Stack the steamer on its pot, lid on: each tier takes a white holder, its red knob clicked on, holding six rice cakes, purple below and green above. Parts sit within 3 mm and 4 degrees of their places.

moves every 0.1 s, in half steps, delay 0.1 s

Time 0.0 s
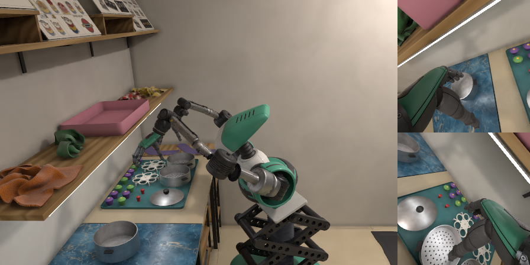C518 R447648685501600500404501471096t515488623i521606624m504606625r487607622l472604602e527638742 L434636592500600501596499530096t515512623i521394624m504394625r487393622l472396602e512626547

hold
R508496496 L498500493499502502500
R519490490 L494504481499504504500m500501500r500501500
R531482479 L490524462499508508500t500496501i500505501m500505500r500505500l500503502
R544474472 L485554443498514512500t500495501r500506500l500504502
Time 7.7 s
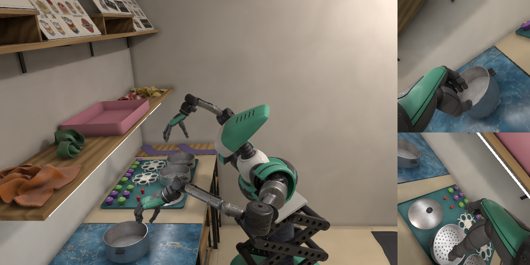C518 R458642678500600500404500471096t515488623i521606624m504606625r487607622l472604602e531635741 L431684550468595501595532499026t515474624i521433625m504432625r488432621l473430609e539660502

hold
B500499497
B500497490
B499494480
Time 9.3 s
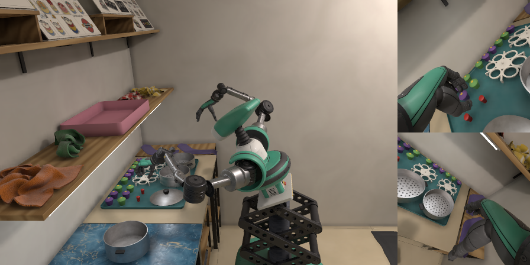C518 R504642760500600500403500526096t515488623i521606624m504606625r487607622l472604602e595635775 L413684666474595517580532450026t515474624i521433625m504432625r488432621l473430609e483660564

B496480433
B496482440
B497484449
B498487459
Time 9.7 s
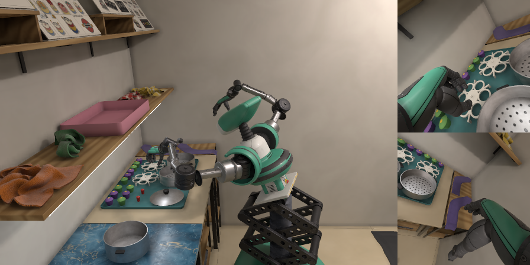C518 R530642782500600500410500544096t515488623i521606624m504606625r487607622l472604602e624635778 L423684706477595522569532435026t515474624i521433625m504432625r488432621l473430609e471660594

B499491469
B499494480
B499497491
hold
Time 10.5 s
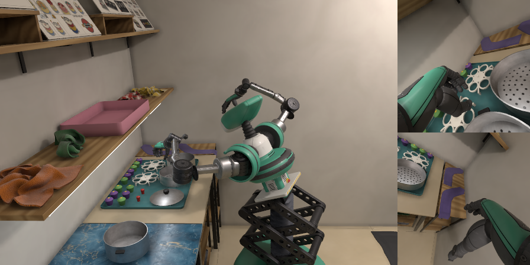C518 R542642789500600500414500551096t515488623i521606624m504606625r487607622l472604602e638635778 L429684722479595524564532430026t515474624i521433625m504432625r488432621l473430609e468660610

hold
L510488508500494500500
L522480516500486500500
L538482531500474500500
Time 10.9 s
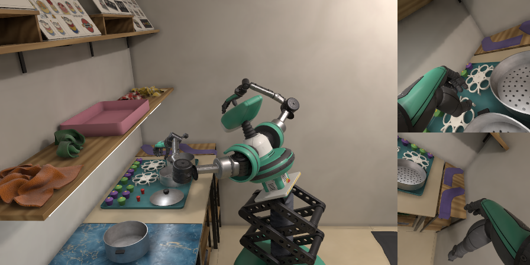C518 R542642788500600500414500551096t515488623i521606624m504606625r487607622l472604602e638635778 L430683723479595523566532432026t515474624i521433625m504432625r488432621l473430609e467660611

L549492541500466500500
L556496546499462502500
L554498545499462502500t500501500i500499500m500499500r500499500l500499500e493474589
L554500545500462500500e499472596
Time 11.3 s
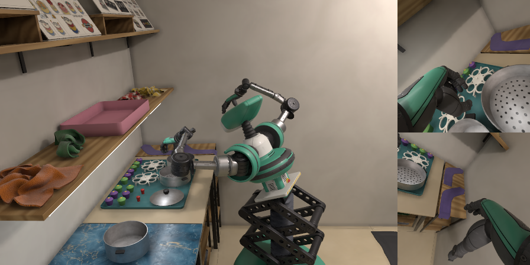C518 R542642789500600500414500551096t515488623i521606624m504606625r487607622l472604602e638635778 L440681731473595518581532450026t515474624i521433625m504432625r488432621l473430609e465657624

L554502545498462499500t500502500i500498500m500498500r500498500l500498500
L556508546498462499500t500501500
L556506546500462500500
L554510545499464502500
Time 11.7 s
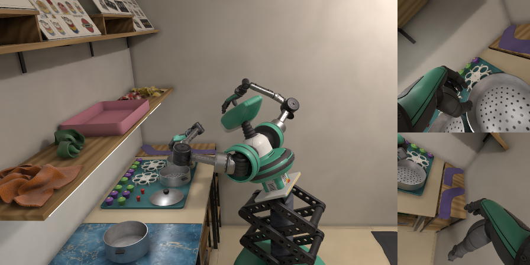C518 R542642789500600500414500551096t515488623i521606624m504606625r487607622l472604602e638635778 L451682741470595509591531475030t515476624i521431625m504431625r488430621l473428609e466652645

L554512545498464499500e541478602
L553516547498462499500e554466598
L554516545500462500500e563466595
L552518544500462500500e568482593
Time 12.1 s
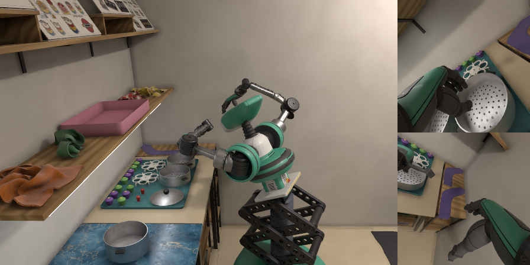C518 R542642789500600500414500551096t515488623i521606624m504606625r487607622l472604602e638635778 L463685751469595500595531501030t515475624i521431625m504430625r488430621l473428609e474648667

L548518543500464500500e569498585
L539522533500472500500e557508565
L528518523500482500500e544502544
L514510509500492500500
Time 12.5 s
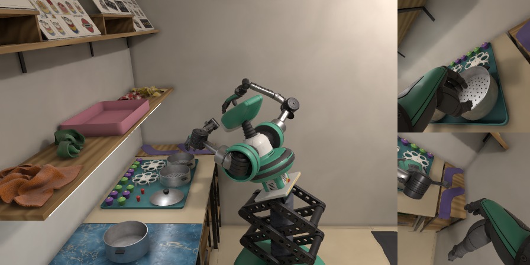C518 R542642789500600500414500551096t515488623i521606624m504606625r487607622l472604602e638635778 L472689758470595492592531523030t515475624i521431625m504430625r488430621l473428609e488647685

hold
hold
L500500500
L502504501
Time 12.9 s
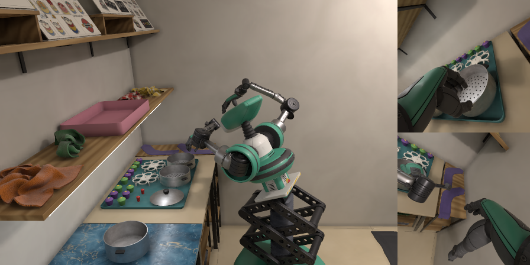C518 R542642789500600500414500551096t515488623i521606624m504606625r487607622l472604602e638635778 L473690759470595492592531525030t515475624i521431625m504430625r488430621l473428609e491647687

L504520501
L504538501t500498500i500502500m500502500r500502500l500502500
L504548501t500495499
L504548501t500498500m500502500e495536507
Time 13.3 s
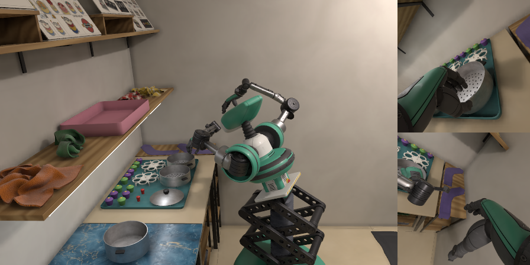C518 R542642789500600500414500551096t515488623i521606624m504606625r487607622l472604602e638635778 L474696759470595492592531525028t515475624i521432625m504431625r488431621l473429609e490649688

L504544501t500496500i500502500r500502500l500502500e494538504
L504540501t501491498i500505499m500503499r500506500l500506500
L502526501t500497500i500505500m500505500r500504500l500504500
L500510500t500498500i500504500m500505500r500505500l500505500
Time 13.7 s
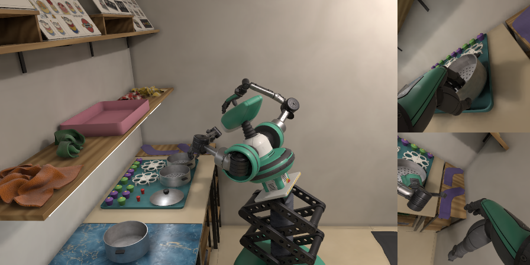C518 R542642789500600500414500551096t515488623i521606624m504606625r487607622l472604602e638635778 L474705760470595492592531525018t516467623i521436625m504434625r488435621l473433609e490656689

Li500503500m500504500r500504500l500505500e498510499
Lt500498501i500504500m500505500r500504500
Li500504500m500505500r500505500l500505500
Lt500497500i500504500m500505500r500505500l499500500
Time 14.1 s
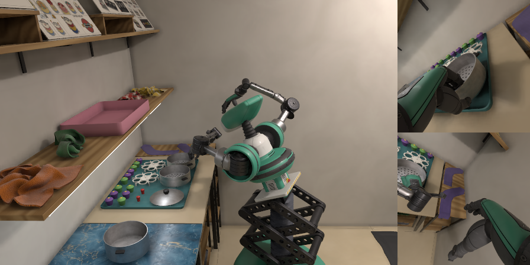C518 R542642789500600500414500551096t515488623i521606624m504606625r487607622l472604602e638635778 L474706760470595492592531525012t515467624i521440625m504440625r488440621l473438609e489658689

Lt500495500i500505500m500505500r500505500l500499500
Lt500495500i500505500m500505500r500505500l500499500
Lt500496500i501500500m500505500r500505500
Lt500495500m500504500
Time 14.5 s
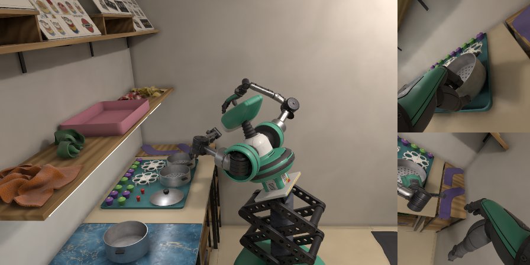C518 R542642789500600500414500551096t515488623i521606624m504606625r487607622l472604602e638635778 L474706760470595492592531525002t516462625i521444626m504446625r487446622l473438609e489658689

Lr500499500
Lt501488495i499509497m501503498r500503499l500501500
Lt502478489i498516494m501506496r501505498l500502500
Lt503470484i498520492m501509494r501506497
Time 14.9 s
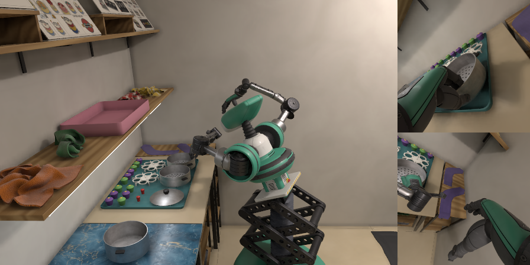C518 R542642789500600500414500551096t515488623i521606624m504606625r487607622l472604602e638635778 L474706760470595492592531525000t516460624i521444625m504448626r487447622l472439609e489658689

L501486498t503471485r501506497l500502499
L501464498i501517493l500503499e503474499
L496434492r501504498e502448490
L488408481499502502500i501518492m500507496l500501500e496428475
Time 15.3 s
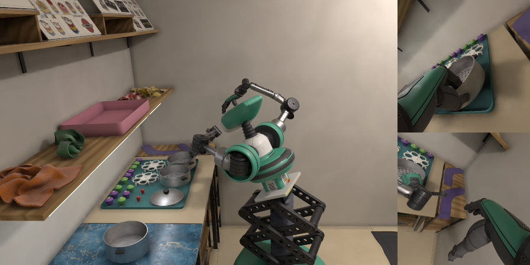C518 R542642789500600500414500551096t515488623i521606624m504606625r487607622l472604602e638635778 L474701760470595492592531525000t518458623i521445625m504449624r488449621l472441609e489656689

L470406453499506502500t499472486i497517492m500507497e472428447
L452432423499508502500e450434416
L438458403497510501500e451430395
L431466396498510499500e460432383
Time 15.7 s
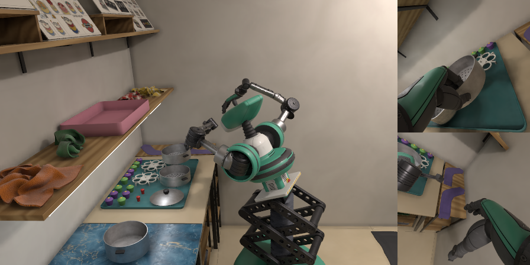C518 R542642789500600500414500551096t515488623i521606624m504606625r487607622l472604602e638635778 L467685748469595494593532520000t518458624i521445625m503449625r488449621l473442609e484641677

L433466397498510499500e470442378
L433464397499510502500e479454375
L436464396499510502500e482474374
L436468396497510501500t498473486i499518492r500502499e478504373
